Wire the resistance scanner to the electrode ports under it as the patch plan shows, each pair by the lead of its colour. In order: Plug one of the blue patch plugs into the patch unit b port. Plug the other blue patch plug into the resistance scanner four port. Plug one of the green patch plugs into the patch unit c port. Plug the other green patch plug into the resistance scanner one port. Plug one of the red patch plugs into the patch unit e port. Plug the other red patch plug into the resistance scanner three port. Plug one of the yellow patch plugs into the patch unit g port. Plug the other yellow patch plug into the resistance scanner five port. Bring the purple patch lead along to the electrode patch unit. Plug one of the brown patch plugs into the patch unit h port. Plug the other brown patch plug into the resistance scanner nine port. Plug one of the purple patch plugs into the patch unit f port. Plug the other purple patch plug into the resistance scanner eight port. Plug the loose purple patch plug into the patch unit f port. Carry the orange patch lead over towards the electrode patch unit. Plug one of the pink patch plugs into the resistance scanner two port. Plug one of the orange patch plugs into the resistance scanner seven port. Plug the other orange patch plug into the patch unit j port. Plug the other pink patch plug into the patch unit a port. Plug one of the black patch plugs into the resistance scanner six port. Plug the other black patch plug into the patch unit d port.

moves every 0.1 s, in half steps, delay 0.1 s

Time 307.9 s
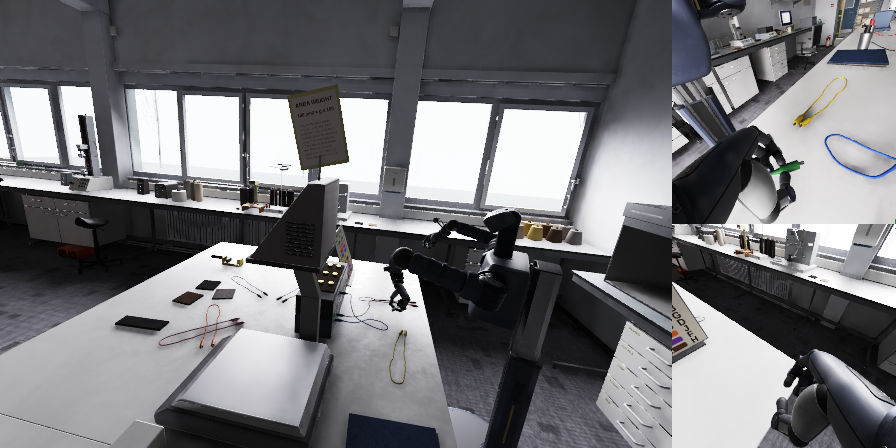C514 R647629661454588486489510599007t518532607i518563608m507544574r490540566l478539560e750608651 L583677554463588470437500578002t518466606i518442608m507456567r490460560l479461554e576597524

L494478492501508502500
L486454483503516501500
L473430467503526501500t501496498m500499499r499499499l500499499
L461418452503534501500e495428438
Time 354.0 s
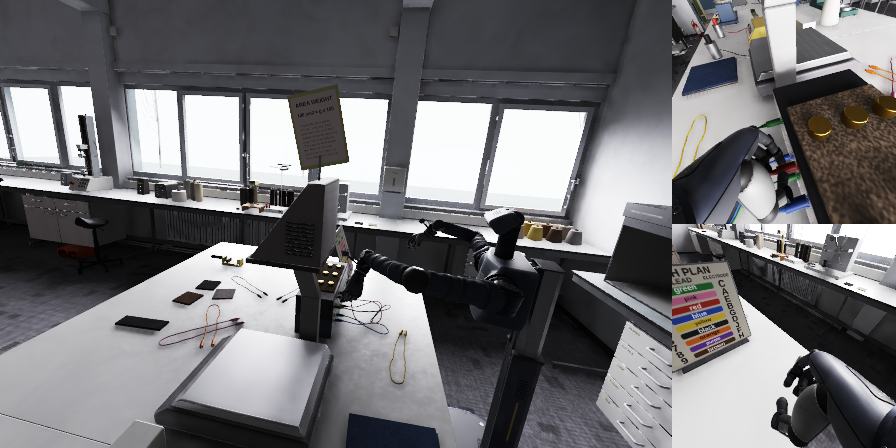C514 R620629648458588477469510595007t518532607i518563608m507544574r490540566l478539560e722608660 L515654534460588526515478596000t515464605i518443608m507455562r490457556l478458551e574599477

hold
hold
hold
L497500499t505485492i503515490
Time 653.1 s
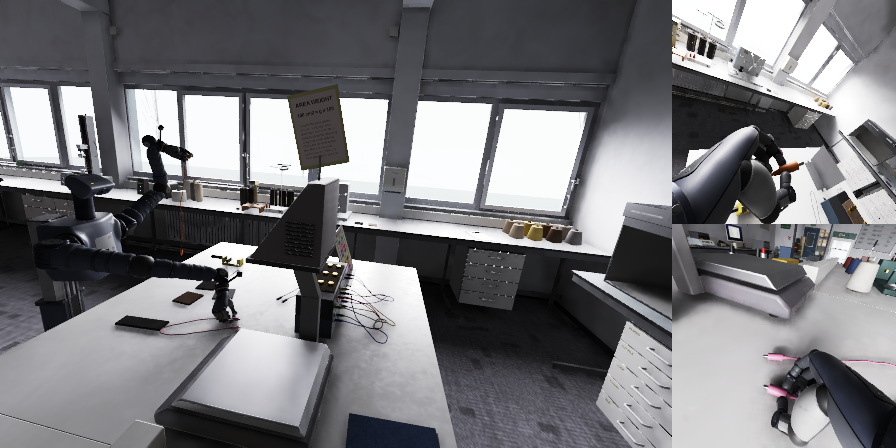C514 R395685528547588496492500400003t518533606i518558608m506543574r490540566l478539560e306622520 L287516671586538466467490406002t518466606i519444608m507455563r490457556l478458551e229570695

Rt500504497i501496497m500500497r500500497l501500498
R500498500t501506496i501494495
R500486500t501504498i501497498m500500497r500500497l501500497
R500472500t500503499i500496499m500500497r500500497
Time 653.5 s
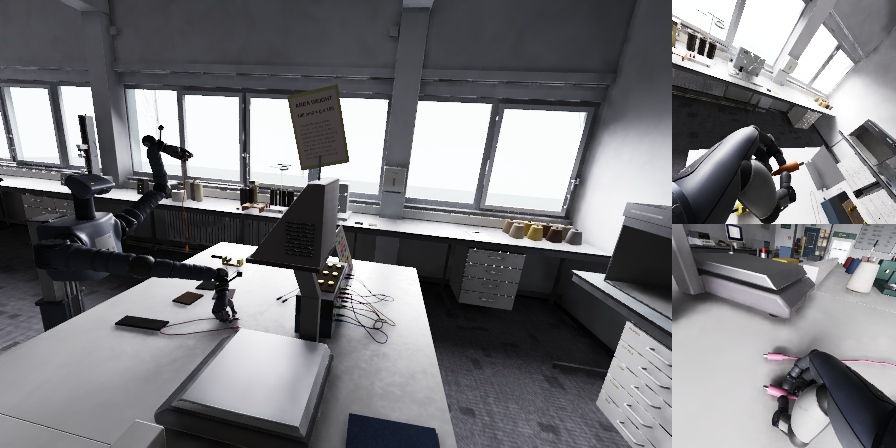C514 R395685528547588496492500400001t518534605i519557607m506543572r490540564l479539558e306622520 L288516671586538466467490406002t518466606i519444608m507455563r490457556l478458551e229570695

R500458500i501496499m500500497r500500497l501500497
R498456498m500500497r500500497
R500474498m500500497r500500497l500500498
R500492500
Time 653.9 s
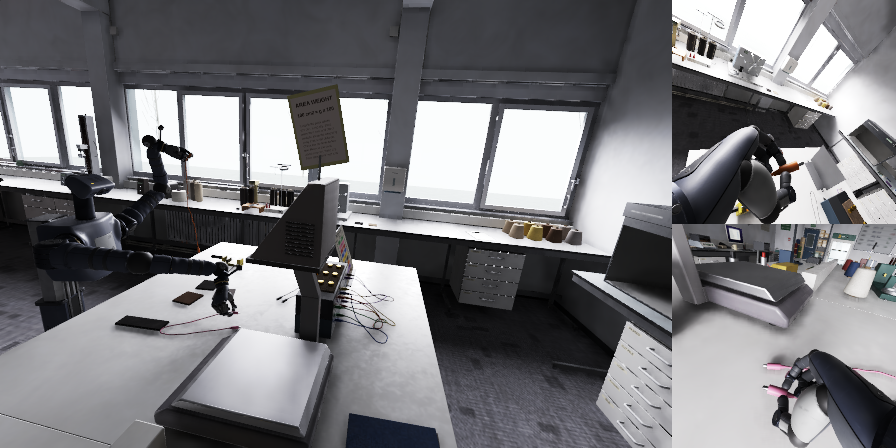C514 R395677528547588496492500400001t518534606i519557608m507543568r490540560l480539555e307617517 L288516671586538466467490406002t518466606i519444608m507455563r490457556l478458551e229569695

Rm500500497r500501498l500501498
hold
hold
Rm500501499r499501499l500501499
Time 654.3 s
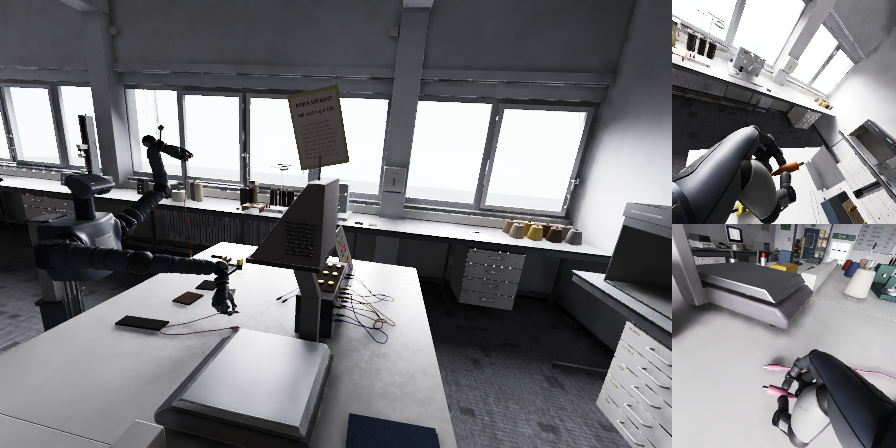C514 R396677528547588496492500400001t518534606i519557608m507543565r491541558l479540553e307616517 L288516671586538466467490406002t518466606i519444608m507455563r490457556l478458551e229569695

hold
hold
hold
hold
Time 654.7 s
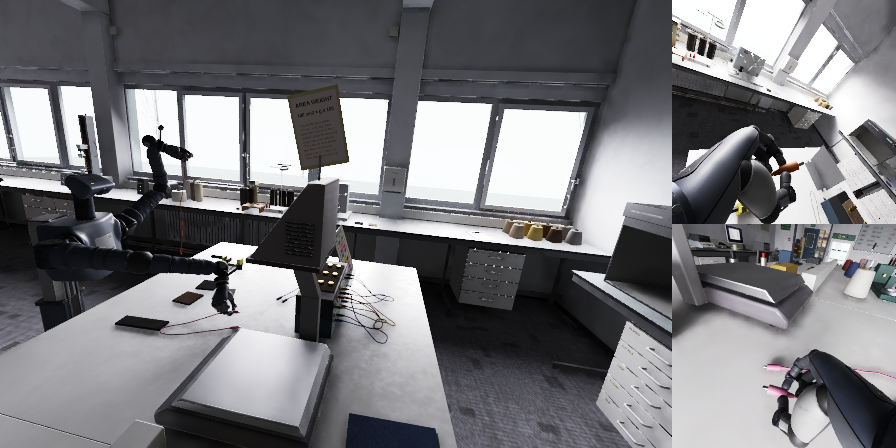C514 R395677528547588496492500400001t518534606i519557608m507544564r490542557l479541552e307616517 L288516671586538466467490406002t518466606i519444608m507455563r490457556l478458551e229569695

R485480492500498498500
R469456485500496496500
R454430475500494496500t501503499i501495497m500501500r500501499
R441414469501494494500t501504498i501494496l500501499
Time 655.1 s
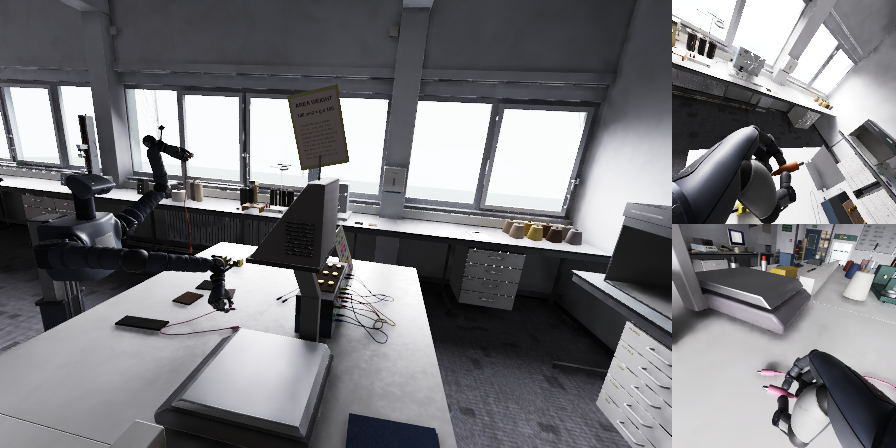C514 R391671526548587497494500400002t518534606i519557608m507544564r490542557l479541552e307611510 L288516671586538466467490406002t518466606i519444608m507455563r490457556l478458551e229570695

R433404467501492494500t501506498i501493496m500501499r500501499
R433402467501492494500t501507497i501492496
R433402467501492494500t501508497
R433402467501492494500t501508496i501492495
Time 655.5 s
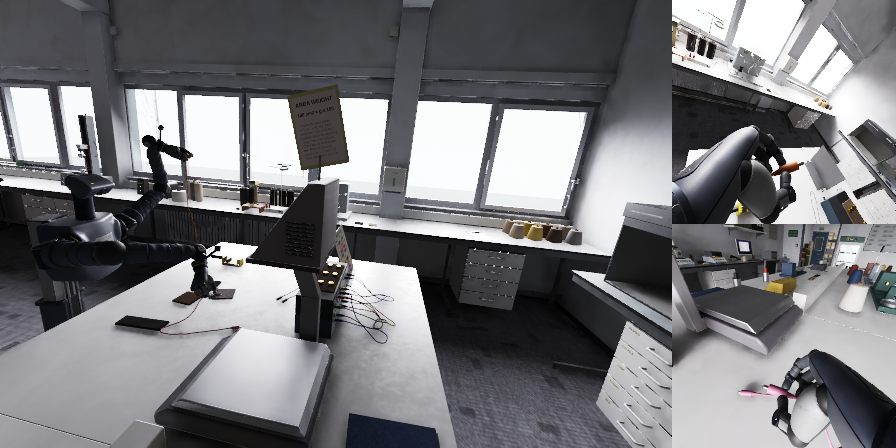C514 R377650519553585500500500400002t518534606i519557607m507545563r490543556l478542551e302596489 L288516671586538466467490406002t518466606i519444608m507455563r490457556l478458551e229570695

R433400467501492494500t501509496i502491495e449444430
R431400466501492494500i502491495e445448436
R431402466501492494500
R431404468501492494500
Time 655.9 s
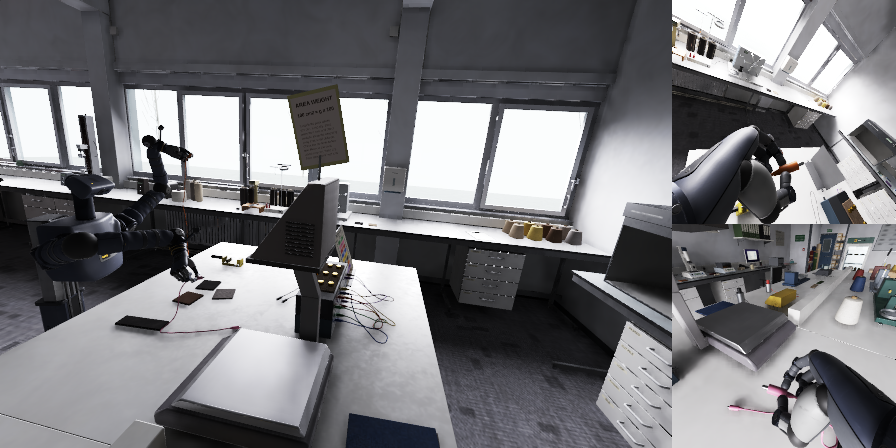C514 R363629512557582504506501400002t518535606i520557608m507545563r490543556l478542551e291585473 L288516671586538466467490406002t518466606i519444608m507455563r490457556l478458551e229570695

R429406466501490492500
R424410462503486490500
R418416457507484489500
R414422455509482487500
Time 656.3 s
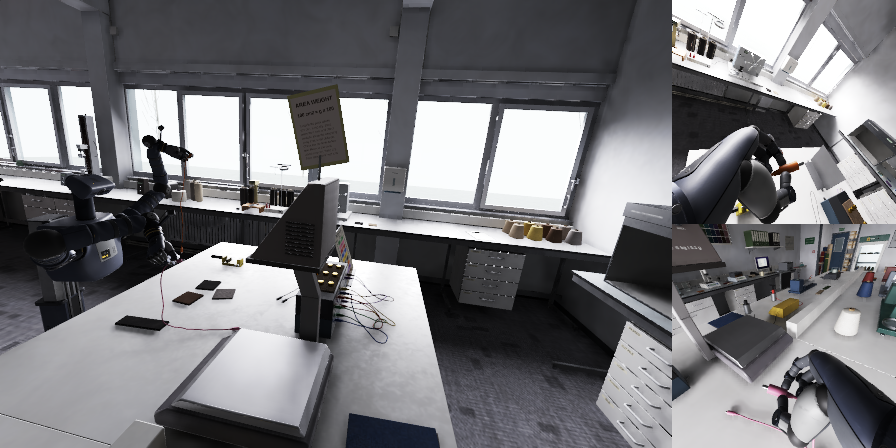C514 R347609505562577511515502401002t518535606i520557608m507545563r490543556l478542551e276580458 L288516671586538466467490406002t518466606i519444608m507455563r490457556l478458551e229570694

R410426454511480487500
R410426454511478487500
R412426456512478485500
R416422457512478485500
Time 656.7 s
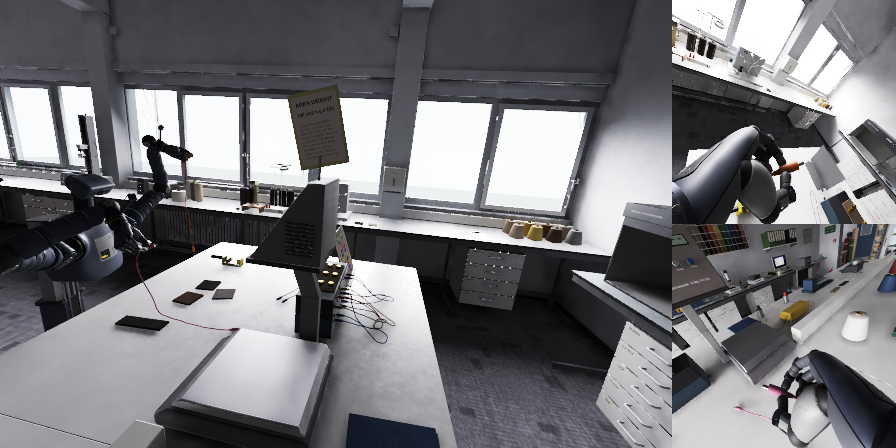C514 R328593496567569527531508405001t518535606i520557608m507545563r490543556l478542551e257586442 L288516671586538466467490406002t518466606i519444608m507455563r490457556l478458551e229570694

R426414462509480487500
R437404467509480487500
R450396475507482487500e471500491
R460396480507484487500t501508497i500492496e484486498
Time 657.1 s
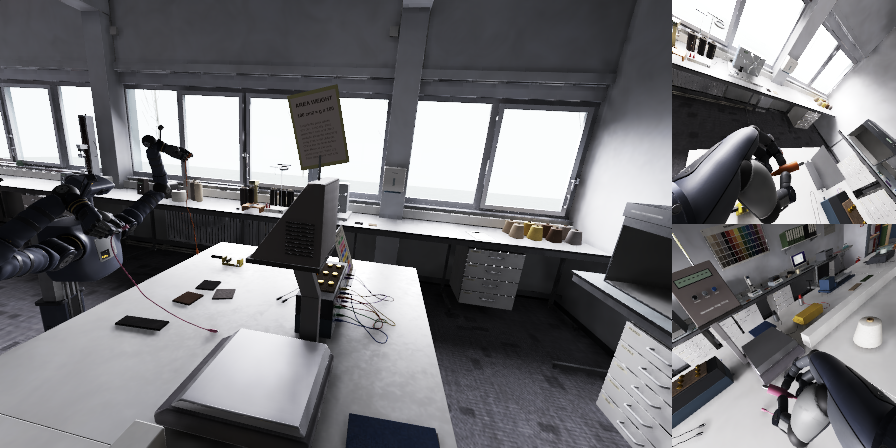C514 R313573488569559542546511412001t518535606i520557608m507545563r490543556l478542551e244595436 L287516671586538466467490406002t518466606i519444608m507455563r490457556l478458551e229570694

R471406487508490485500t501507497i500493497e500482504
R485422492510496483500t501504498i500496498r500501499
R494436495510500483500
R498444498510500483500
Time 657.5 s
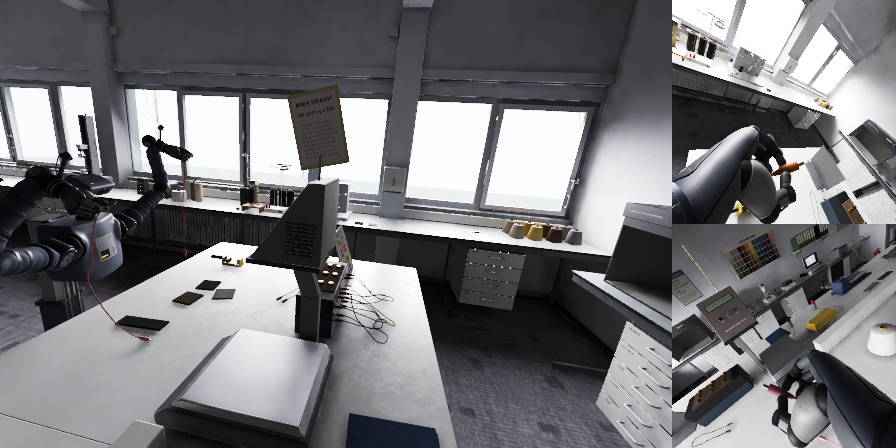C514 R308553486572548550552510415002t518534606i518557608m507545563r490543556l478542551e243591436 L287516671586538466467490406002t518466606i519444608m507455563r490457556l478458551e229570695

R498452500507500487500r500500501
R498458500505502490500t500504499m500499501
R500464500505502494500
R500470500
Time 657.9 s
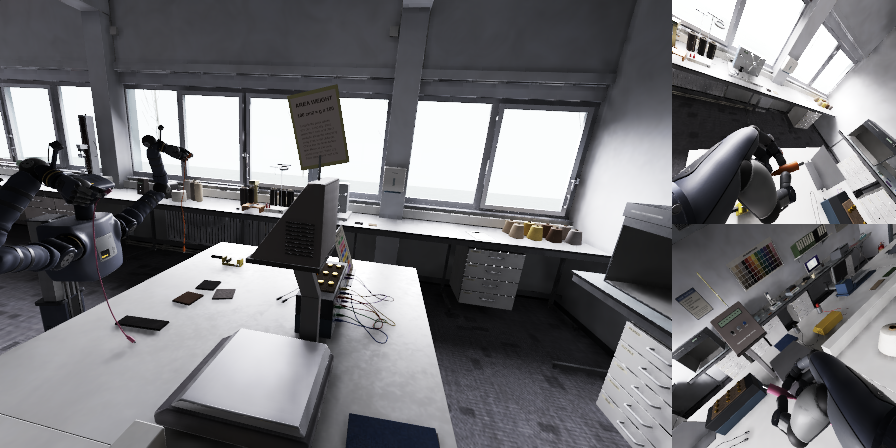C514 R307543486576539552553510416002t518534606i518557608m507545563r490543556l478542551e244588437 L288516671586538466467490406002t518466606i519444608m507455563r490457556l478458551e229570695

R500474500500500498500
R500476500
R500476500
R498474500
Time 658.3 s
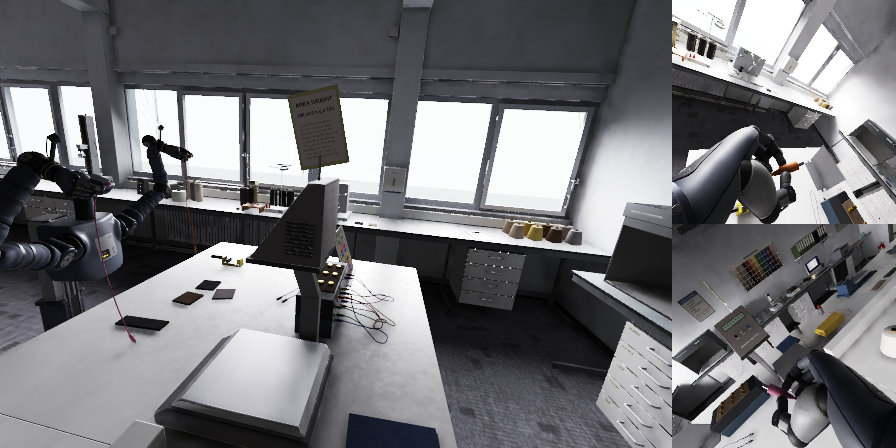C514 R308537486576538552553510416002t518534607i518557608m507544564r490543557l478542551e245584439 L288516671586538466467490406002t518466606i519444608m507455563r490457556l478458551e229570695

R500470500
R500466500
R500460500
R500454500
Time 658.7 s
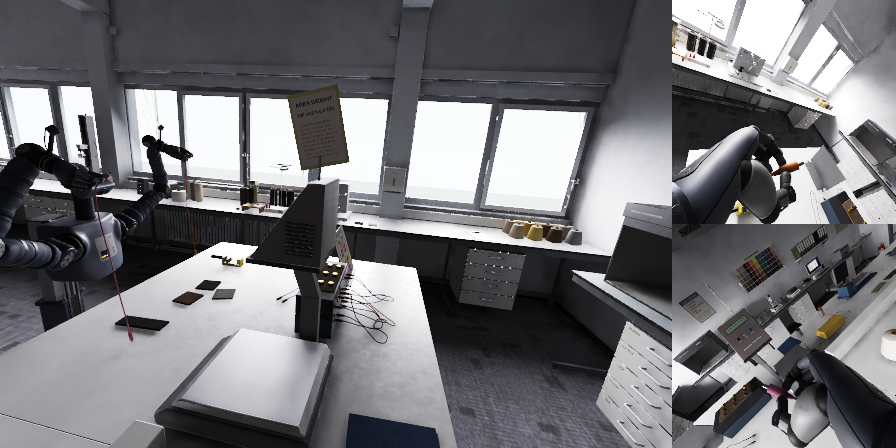C514 R308530486576538552553510416002t518534607i518557608m507544564r490543557l478542551e247579441 L288516671586538466467490406002t518466606i519444608m507455563r490457556l478458551e229570695

R500452502e500462520
R500450502
R498456500
R500468500
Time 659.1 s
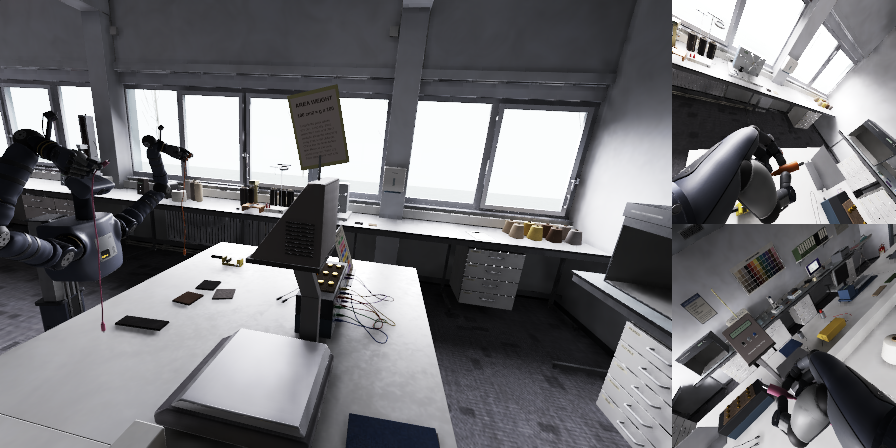C514 R308520486576538552553510416002t518534607i518557608m507544564r490543557l478542551e248571446 L288516671586538466467490406002t518466606i519444608m507455563r490457556l478458551e229570695

R500484500
R500494498
hold
R500500500
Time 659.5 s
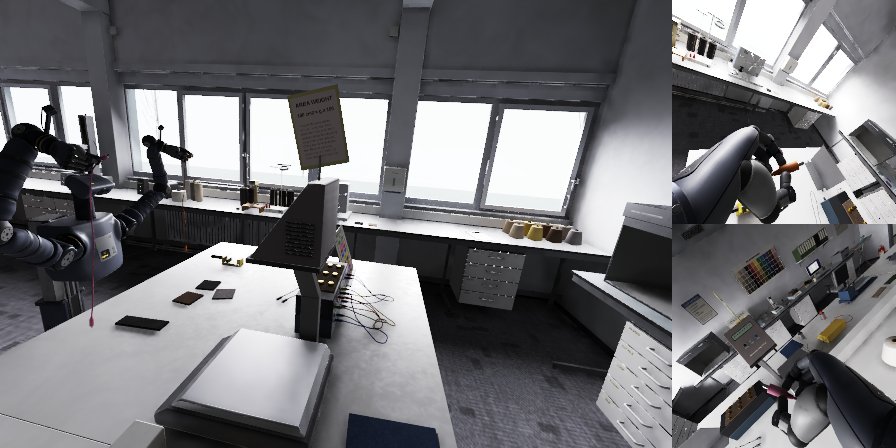C514 R308516486576538552553510416002t518534607i518557608m507544564r490543557l478542551e248568448 L288516671586538466467490406002t518466606i519444608m507455563r490457556l478458551e229570695

hold
hold
hold
hold
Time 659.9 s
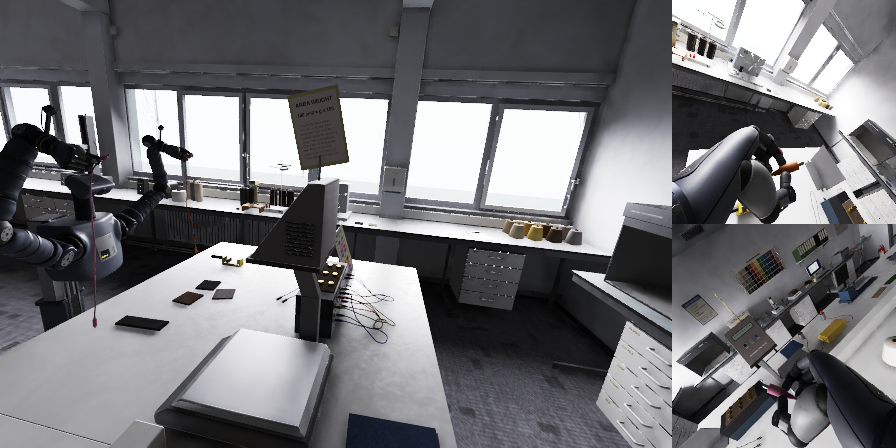C514 R308516486576538552553510416002t518534607i518557608m507544564r490543557l478542551e248568448 L288516671586538466467490406002t518466606i519444608m507455563r490457556l478458551e229570695

hold
hold
hold
Lt499495497
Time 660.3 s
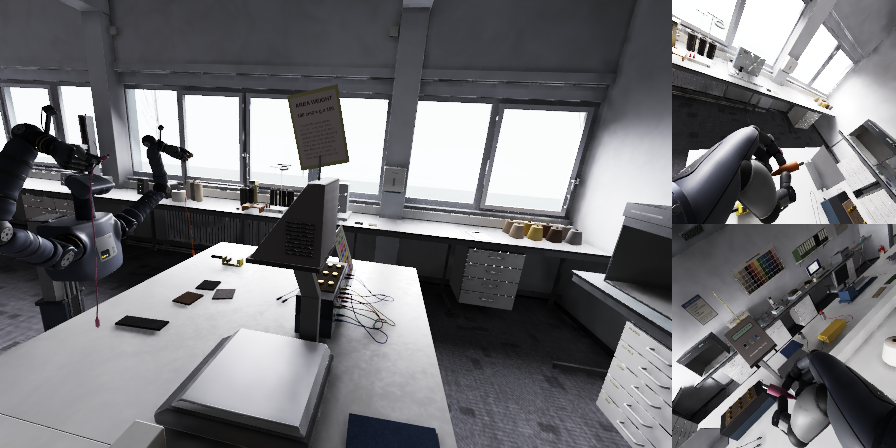C514 R308516486576538552553510416002t518534607i518557608m507544564r490543557l478542551e248568448 L288516671586538466467490406002t518466606i519444608m507455563r490457556l478458551e229570695

hold
hold
hold
hold
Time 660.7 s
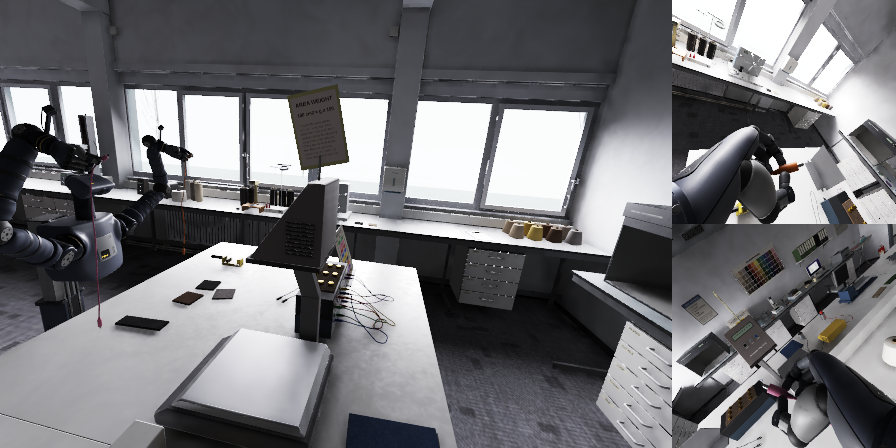C514 R308516486576538552553510416002t518534607i518557608m507544564r490543557l478542551e248568448 L288516671586538466467490406002t517466606i519443608m507455563r490457556l478458551e229570695

hold
hold
hold
hold
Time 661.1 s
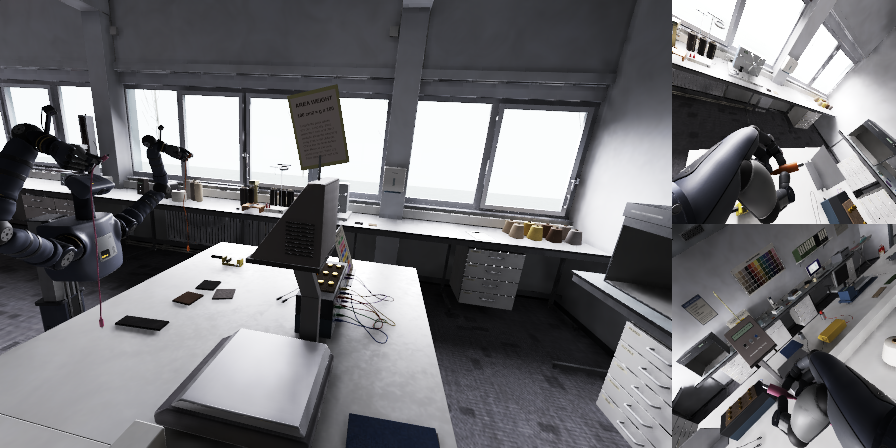C514 R308516486576538552553510416002t518534607i518557608m507544564r490543557l478542551e248568448 L288516671586538466467490406002t517466606i519443608m507455563r490457556l478458551e229570695

hold
hold
hold
hold
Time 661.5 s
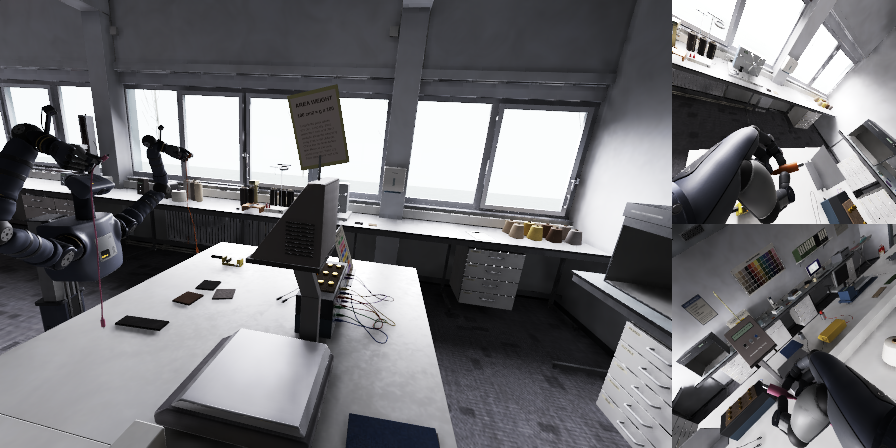C514 R308516486576538552553510416002t518534607i518557608m507544564r490543557l478542551e248568448 L288516671586538466467490406002t517466606i519443608m507455563r490457556l478458551e229570695

Lt501496498
hold
hold
hold
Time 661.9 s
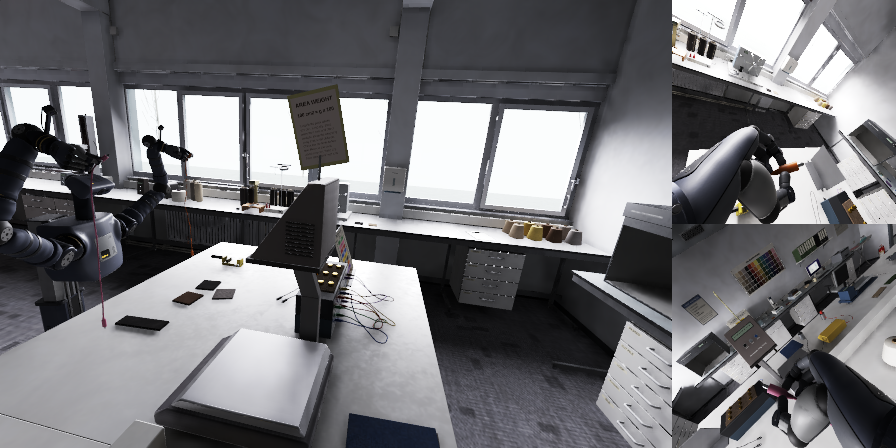C514 R308516486576538552553510416002t518534607i518557608m507544564r490543557l478542551e248568448 L288516671586538466467490406002t517466606i519443608m507455563r490457556l478458551e229570695

B500500502
B499500506
B498500513
B497500520
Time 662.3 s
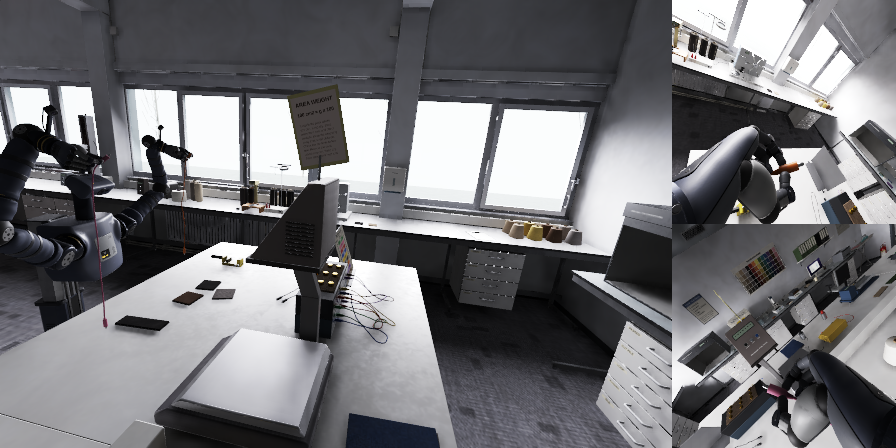C514 R309517487576538553554510416002t518534607i518557608m507544564r490543557l478542551e249568448 L286516671586538467468490406002t517466606i519443608m507455563r490457556l478458551e228570695

B496500526
B496500532
R500500502 L498500502 B495500538
B494500545
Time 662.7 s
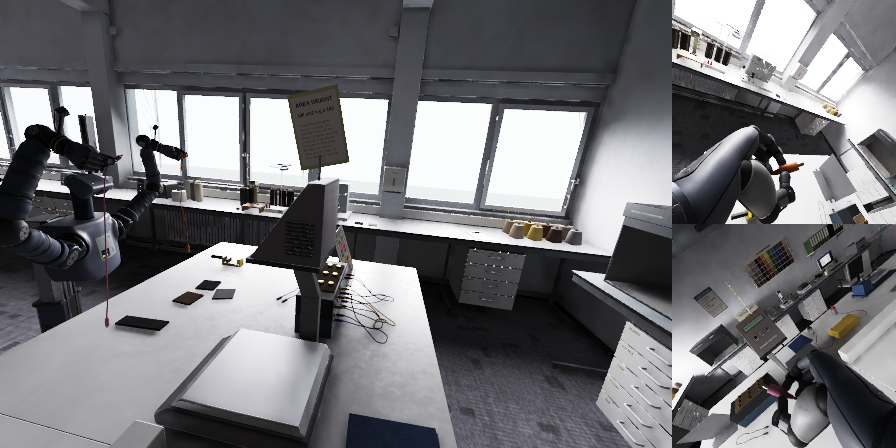C514 R313516496571538559561510421002t518534607i518557608m507544564r490543557l478542551e256568452 L275516678589538474476490403002t517466606i519443608m507455563r490457556l478458551e217570696

L498500502 B493500550
R498498501 B492500555
B491500560
B490499565
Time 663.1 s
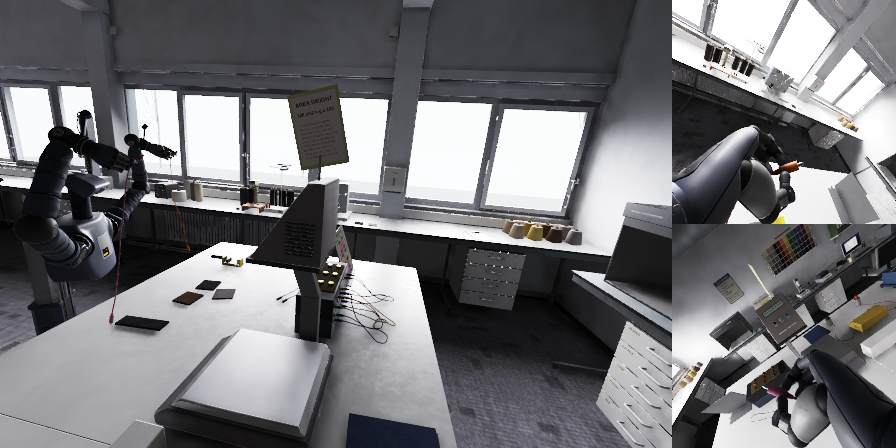C514 R320517514561538570572510431002t518534607i518557608m507544564r490543557l478542551e270568461 L254516688592538489492490401002t517466606i519443608m507455563r490457556l478458551e195570697

B490499569
R500500500 B490499572
L498500499 B489499575
B488499578
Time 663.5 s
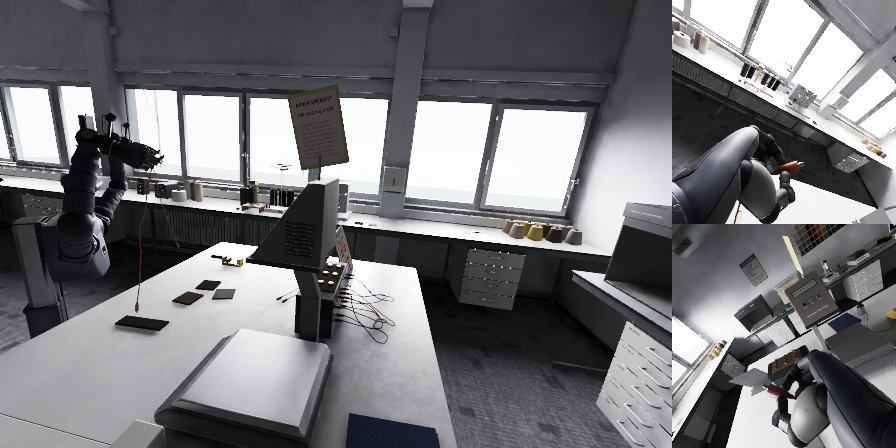C514 R324516540545538581585510448002t518534607i518557608m507544564r490543557l478542551e286568476 L223516696592538508513490401002t517466606i519443608m507455563r490457556l478458551e164570692

B488499581
B488499583
B488499584
R500500500 B488499584
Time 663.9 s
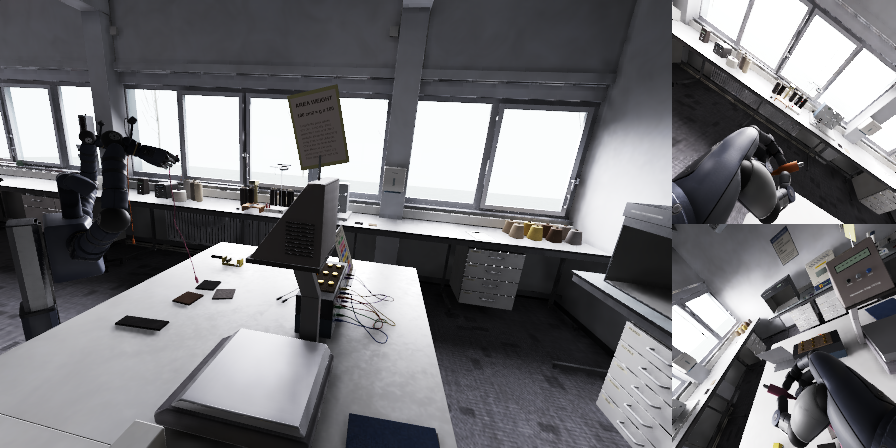C514 R322516570524538589595510471002t518534607i518557608m507544564r490543557l478542551e301568498 L185516696587538531537490408002t517466606i519443608m507455563r490457556l478458551e130570678

B488499584
B488499584
L499498498t502496498 B488499584
B488499582
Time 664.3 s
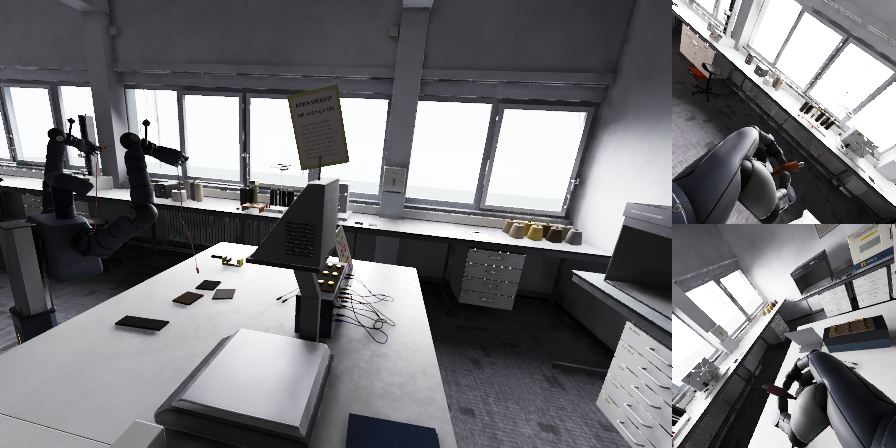C514 R314517596503538592599510493002t518534607i518557608m507544564r490543557l478542551e310568525 L153516688578538549556490418002t517466606i519443608m507455563r490457556l478458551e099570655

B489499580
B489499578
B489499575
Rt501505497i501496498l500499501 L502500499 B490499571
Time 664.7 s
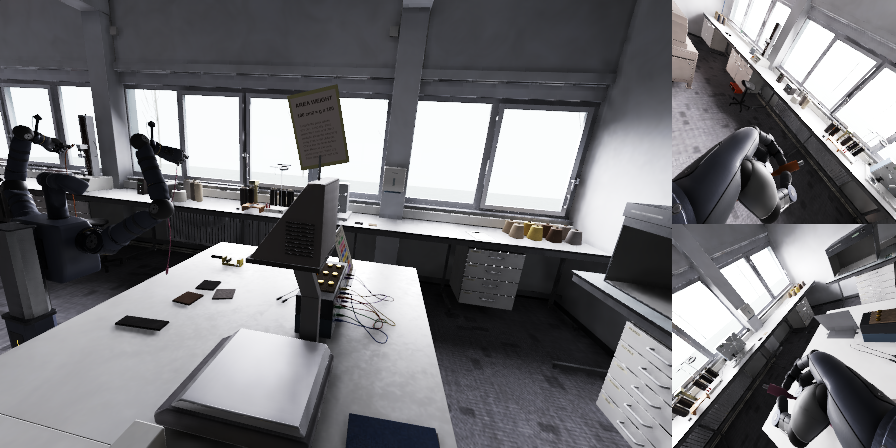C514 R297517624478538590597510520002t518534607i518557608m507544564r490543557l478542551e312568552 L116516669562538569577490437002t519466606i519443608m507455563r490457556l478458551e076570626

B490499567
B491499563
R502500498 B492499558
B492499554
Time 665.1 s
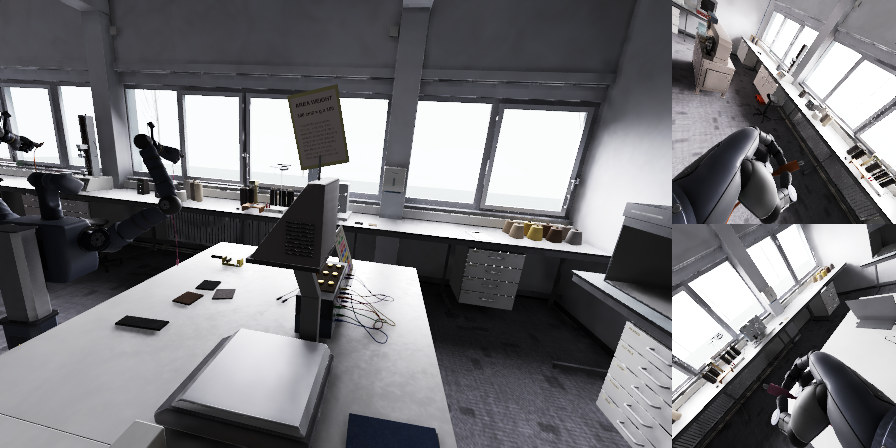C514 R279516641460538584592510539001t519534606i519557608m507544564r490543557l478541552e309568574 L094516649547538580588490453002t519466606i519443608m507455563r490457556l478458551e063570598

L502500502 B493499548
B494499542
B495499536
R502500500 L502500502 B495499531
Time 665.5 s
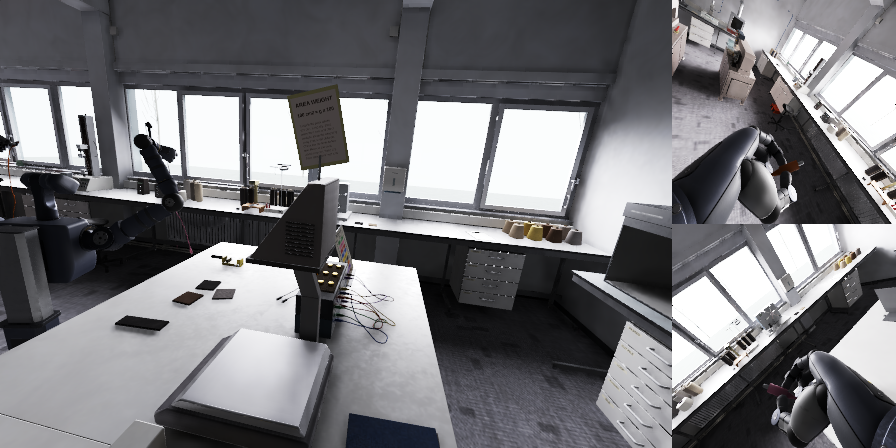C514 R265516651449538577585510552001t519534606i519557608m507544564r490543557l478541552e304568589 L080516633535538586594490466002t519466606i519443608m507455563r490457556l478458551e057570577

B496499525
B498499518
R502500498 L502498502 B499499511
hold
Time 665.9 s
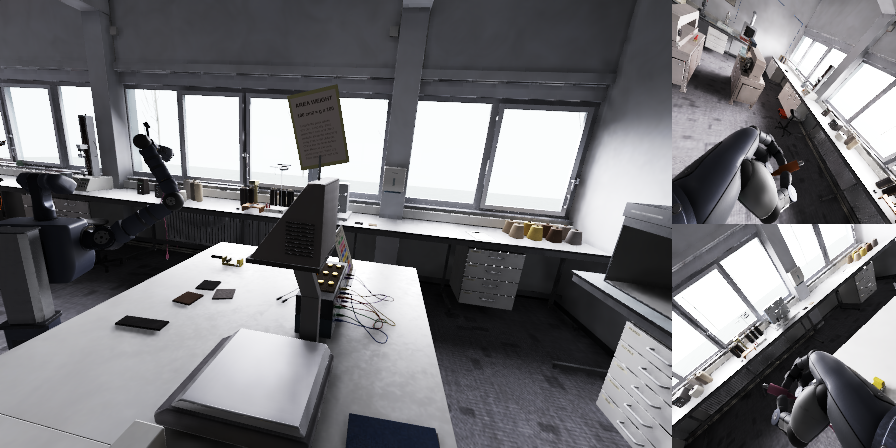C514 R258516655444538573581510557001t519534606i519557608m507544564r490543557l478541552e300568597 L075516624529538588596490472002t519466606i519443608m507455563r490457556l478458551e055570565

L502500502 B502499501
B507499499
B512499498
Rt500504499i501495498 B517499498
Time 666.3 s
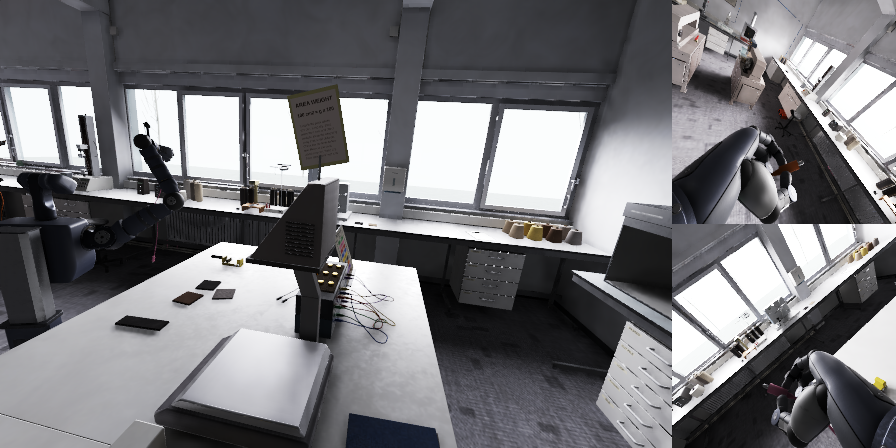C514 R259516656444538574582510557001t519534606i519557608m507544564r490543557l478541552e300568598 L075516626529538588596490472002t519466606i519443608m507455563r490457556l478458551e055570566

B522499498
B526500498
B531500498
B536500495
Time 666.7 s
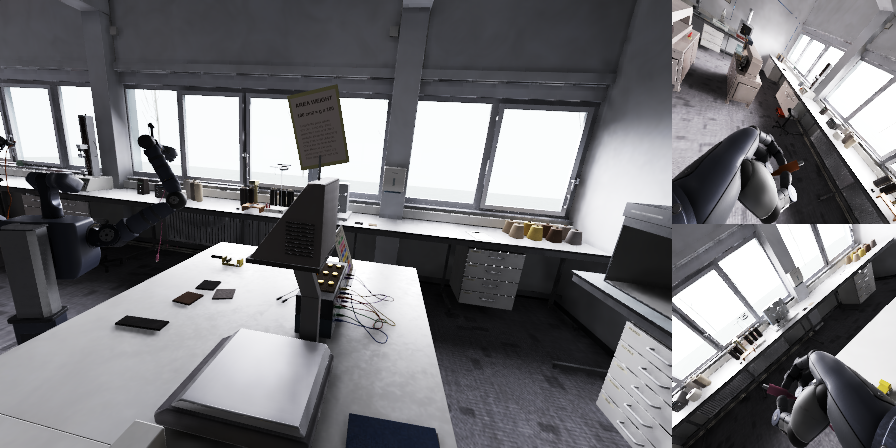C514 R259517665445538575583510555002t518534606i519557608m507544564r490543557l478541552e299568605 L075516638531538587595490470002t519466606i519443608m507455563r490457556l478458551e054570577

B540500493
B544500493
R501500504 B548500492
B552500490
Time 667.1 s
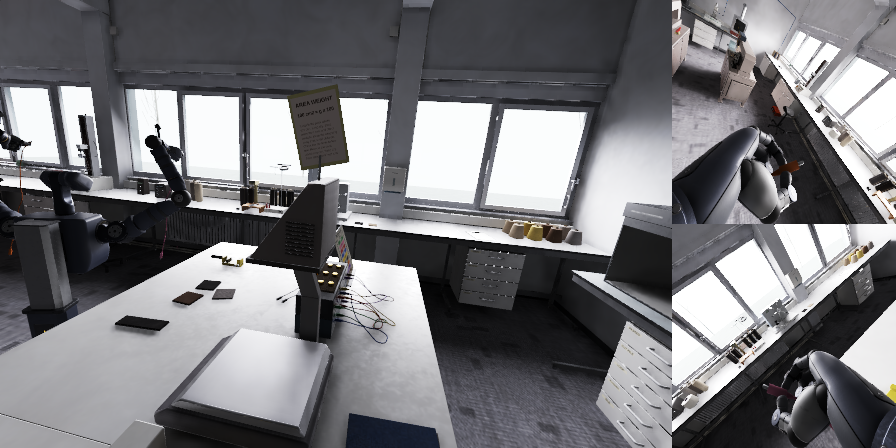C514 R260516680448538576584510553002t518534606i519557608m507544564r490543557l478541552e299568619 L075516659534538586594490468002t519466606i519443608m507455563r490457556l478458551e052570598

B556500488
B559500487
B562500486
B565499484
